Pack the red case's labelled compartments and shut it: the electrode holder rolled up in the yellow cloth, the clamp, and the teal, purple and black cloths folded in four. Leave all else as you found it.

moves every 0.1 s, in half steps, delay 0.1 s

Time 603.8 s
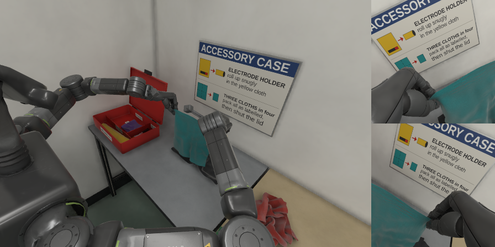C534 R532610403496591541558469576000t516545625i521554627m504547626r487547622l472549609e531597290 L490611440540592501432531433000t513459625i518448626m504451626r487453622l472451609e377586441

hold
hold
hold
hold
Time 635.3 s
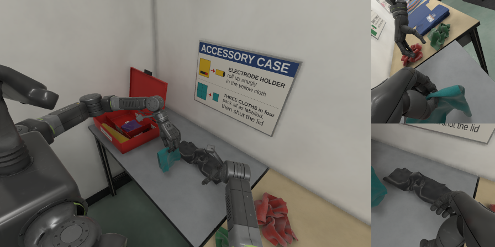C534 R530647374452586519557514581060t514509624i521584625m504584625r487585622l472587609e528610267 L484644412498600501425498566000t516453621i521440625m504441624r488443622l472441610e392605438

L474474511
L481478507
L489486504
L494494501
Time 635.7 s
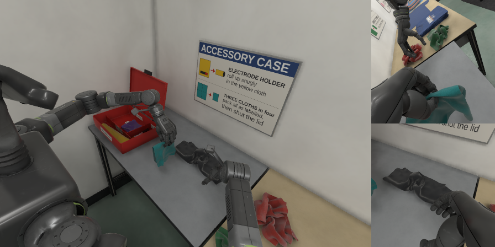C534 R530648374452586519557514581060t514509624i521584625m504584625r487585622l472587609e528610267 L479638414498600502425497566000t516453621i521440625m504441624r488443622l472441610e388603440

hold
hold
hold
hold
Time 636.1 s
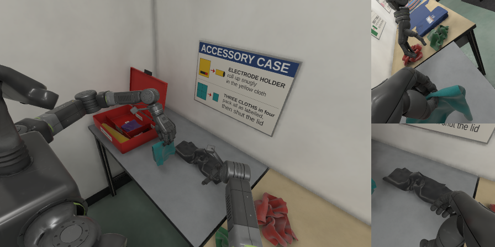C534 R530648373452586519557514581060t514509624i521584625m504584625r487585622l472587609e528610267 L478638414498600502425497566000t516453621i521440625m504441624r488443622l472441610e388603440

L497500499502500499500
hold
hold
hold
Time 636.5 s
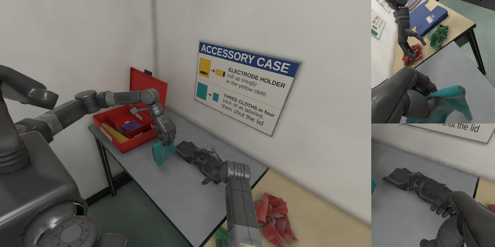C534 R530648373452586519557514581060t514509624i521584625m504584625r487585622l472587609e528610267 L478638414498600502425497566000t516453621i521440625m504441624r488443622l472441610e388603440

hold
hold
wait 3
B502500500
B510500500
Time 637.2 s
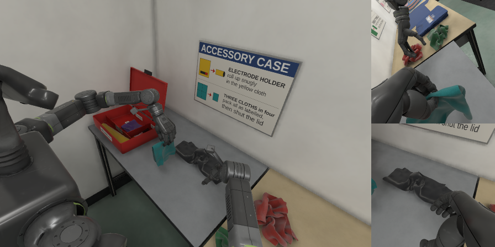C534 R530648373452586519557514581060t514509624i521584625m504584625r487585622l472587609e528610267 L478638414498600502425497566000t516453621i521440625m504441624r488443622l472441610e388603440

B523500500
B536500500
B545500500
B549500500
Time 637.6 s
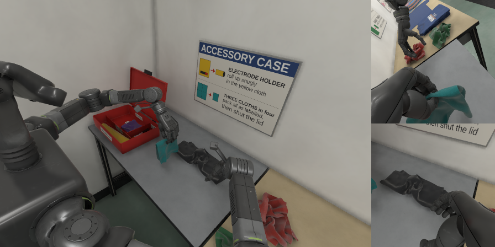C534 R535647379452586519557514581060t514509624i521584625m504584625r487585622l472587609e534610273 L483637420498600503425497566000t516453621i521440625m504441624r488443622l472441610e394603447

L498498501 B548500500
L493494497500500500500 B540500500
B530500500
B516500500
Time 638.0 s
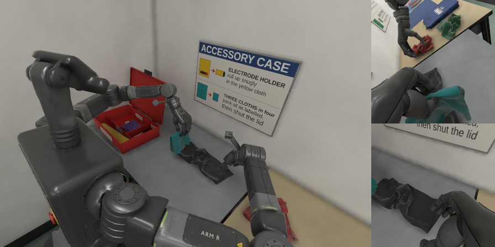C534 R551648397452586518557515581060t514509624i521584625m504584625r487585622l472587609e549610290 L499638438497600502425497566000t516453621i521440625m504441624r488443622l472441610e409602464

L492494495
hold
hold
hold
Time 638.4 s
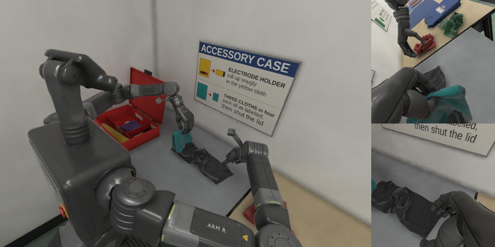C534 R551647397452586519557514581060t514509624i521584625m504584625r487585622l472587609e550610291 L500637438498600503425497566000t516453621i521440625m504441624r488443622l472441610e409602465

hold
hold
hold
hold
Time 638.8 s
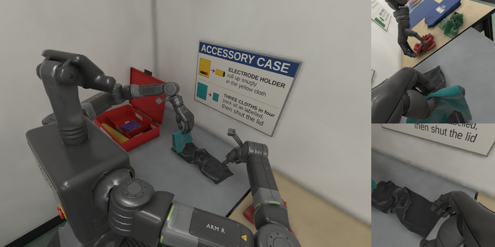C534 R552648399452586518557515581060t514509624i521584625m504584625r487585622l472587609e550610292 L501638439497600502425497566000t516453621i521440625m504441624r488443622l472441610e410603465

hold
hold
hold
hold
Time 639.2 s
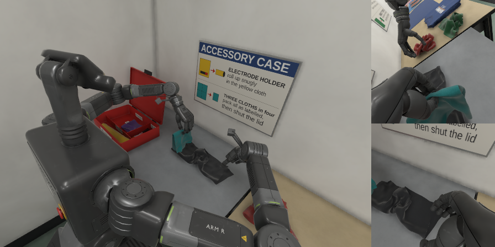C534 R552648398452586519557514581060t514509624i521584625m504584625r487585622l472587609e550610291 L500638439498600502425497566000t516453621i521440625m504441624r488443622l472441610e410602465

hold
hold
hold
hold
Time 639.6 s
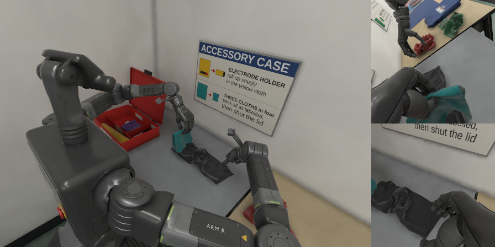C534 R552648398452586519557514581060t514509624i521584625m504584625r487585622l472587609e550610291 L500638439498600502425497566000t516453621i521440625m504441624r488443622l472441610e410603465

hold
L496498500
L486496508
L474496518501500502500
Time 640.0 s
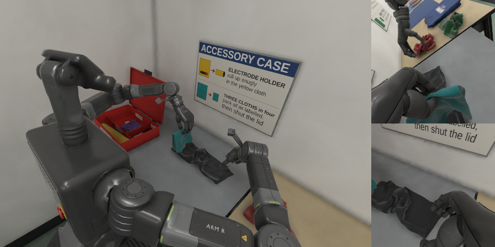C534 R552648398452586519557514581060t514509624i521584625m504584625r487585622l472587609e550610291 L500638439498600502425497566000t516453621i521440625m504441624r488443622l472441610e409603465

L461496528502500503500
L451494534504502502500
L442494540505502504500
L438492544
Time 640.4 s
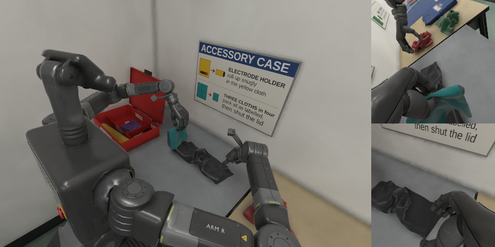C534 R552648398452586519557514581060t514509624i521584625m504584625r487585622l472587609e550610291 L492637445496600505426494567000t516453621i521440625m504441624r488443622l472441610e404603466

L438492544503500505500e450492507
L436492545503502505500e449490505
L438492544505502504500e453492503
L438494544503502505500e456496501
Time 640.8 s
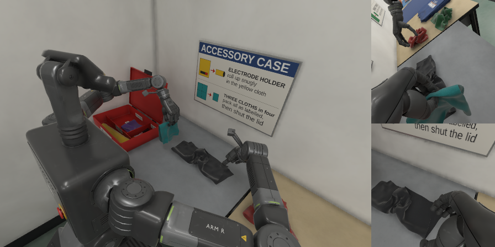C534 R552648398452586519557514581060t514509624i521584625m504584625r487585622l472587609e550610291 L479636455493599507427490567000t516453621i521440625m504441624r488443622l472441610e393601468

L438494544503500505500
L438494544505500504500
L438494544505502504500
L438494544503502505500
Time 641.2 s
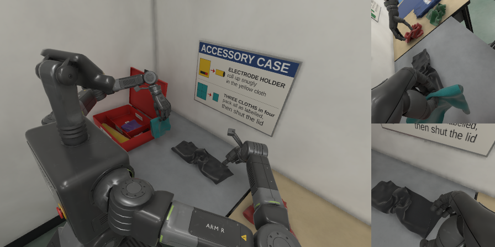C534 R552648398452586519557514581060t514509624i521584625m504584625r487585622l472587609e550610291 L466635465490599510427486567000t516453621i521440625m504441624r488443622l472441610e383601468

L438494544504502507500
L438492544
L440492543505502504500e461490493
L438492544505500504500
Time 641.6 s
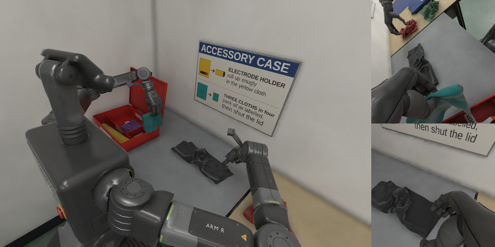C534 R552648398452586519557514581060t514509624i521584625m504584625r487585622l472587609e550610291 L452634475486598513429481568000t516453621i521440625m504441624r488443622l472441610e373600466

L440492543505500504500m500502500
L441494545504502507500
L441498545504502507500r500501500
L442500547506500506500
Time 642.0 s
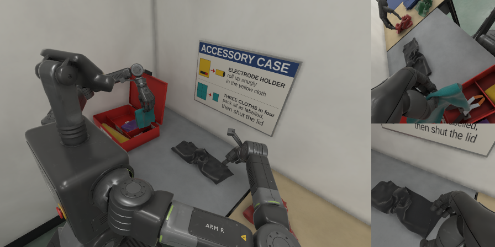C534 R551648398452586519557514581060t514509624i521584625m504584625r487585622l472587609e550610291 L441633484483597516430477568000t516453621i521440625m504442624r488443622l472441610e368600465

L445502547509500506500
L445504547510500508500
L446506549509500511500
L446508549509500511500e488494496
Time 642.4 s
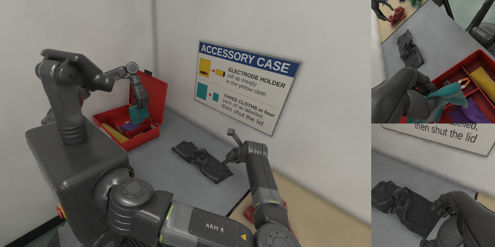C534 R551648399452586519557514581060t514509624i521584625m504584625r487585622l472587609e550610292 L428634496477595521432469566000t516453621i521440625m504442624r488443622l472441610e363600464

L446508549510500508500e485492495
L446508549510500508500
L446508549510500508500
L446508549511500510500
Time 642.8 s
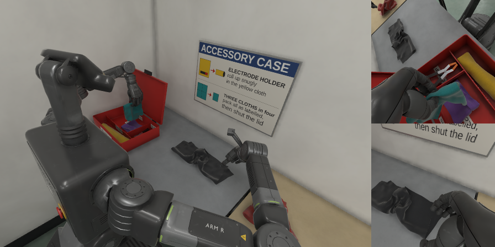C534 R551648399452586519557514581060t514509624i521584625m504584625r487585622l472587609e550610292 L418636506472592527434462564000t516453621i521440625m504442624r488443622l472441610e361599463

L447512548509500511500
L447514548509500511500
L449518547510500508500
L449522547510500508500
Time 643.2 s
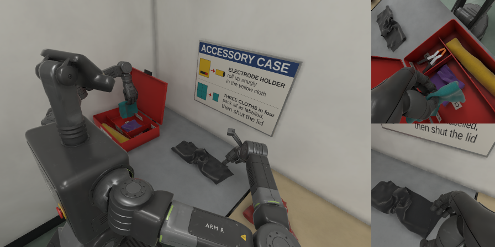C534 R551648399452586519557514581060t514509624i521584625m504584625r487585622l472587609e550610291 L405640518466588533437452561000t516453621i521440625m504442624r488443622l472441610e360599463

L451522543510502508500
L458520539508502509500
L466516530507500508500
L476512522505500504500
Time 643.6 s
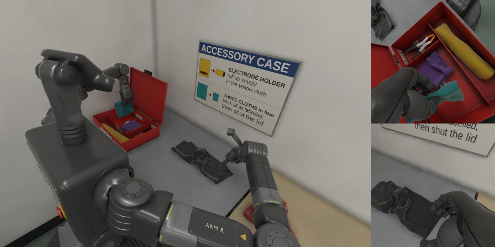C534 R551647399452586519557514581060t514509624i521584625m504584625r487585622l472587609e550610291 L397644526461584537440446559000t516453621i521440625m504442624r488443622l472441610e361600463

L486504511504500502500
hold
hold
hold
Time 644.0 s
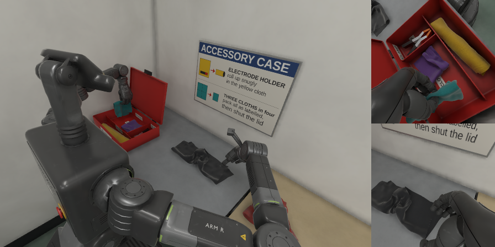C534 R551648399452586519557514581060t514509624i521584625m504584625r487585622l472587609e550610291 L394646528460583539441444558000t516453621i521440625m504442624r488443622l472441610e361601463

hold
hold
hold
L501496495
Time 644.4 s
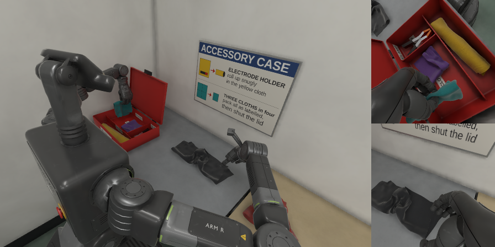C534 R551648399452586519557514581060t514509624i521584625m504584625r487585622l472587609e550610291 L395645528460583539441444558000t516453621i521440625m504442624r488443622l472441610e361601463

hold
L501496497
L499496498
hold
